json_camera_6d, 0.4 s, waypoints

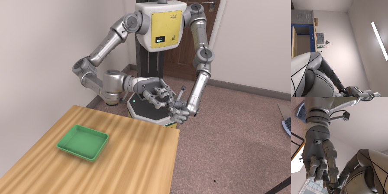R 78 22 517, 56 60 -57, 83 -43 37, 0, tips 18 39 122, 20 61 124, 7 47 74, -11 45 65. L 83 37 528, -68 -21 -70, -51 -55 66, 0, tips 17 -39 134, 18 -61 135, 7 -49 68, -11 -47 60. Camera 1273, -1 -76 -64
{"right": {"position": [0.078, 0.022, 0.517], "rotation": [0.019, 0.679, 0.734, 0.825, -0.425, 0.372], "gripper": 0.000, "thumb": [0.018, 0.039, 0.122], "index": [0.020, 0.061, 0.124], "middle": [0.007, 0.047, 0.074], "ring": [-0.011, 0.045, 0.065]}, "left": {"position": [0.083, 0.037, 0.528], "rotation": [0.525, -0.808, -0.267, -0.507, -0.549, 0.664], "gripper": 0.000, "thumb": [0.017, -0.039, 0.134], "index": [0.018, -0.061, 0.135], "middle": [0.007, -0.049, 0.068], "ring": [-0.011, -0.047, 0.060]}}

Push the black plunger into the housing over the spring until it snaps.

{"right": {"position": [0.078, 0.023, 0.517], "rotation": [0.019, 0.679, 0.734, 0.825, -0.425, 0.372], "gripper": 0.004, "thumb": [0.017, 0.036, 0.122], "index": [0.019, 0.065, 0.124], "middle": [0.007, 0.047, 0.076], "ring": [-0.011, 0.044, 0.071]}, "left": {"position": [0.082, 0.037, 0.528], "rotation": [0.526, -0.807, -0.268, -0.506, -0.550, 0.664], "gripper": 0.000, "thumb": [0.018, -0.074, 0.116], "index": [0.024, -0.028, 0.116], "middle": [0.007, -0.049, 0.068], "ring": [-0.011, -0.046, 0.060]}}
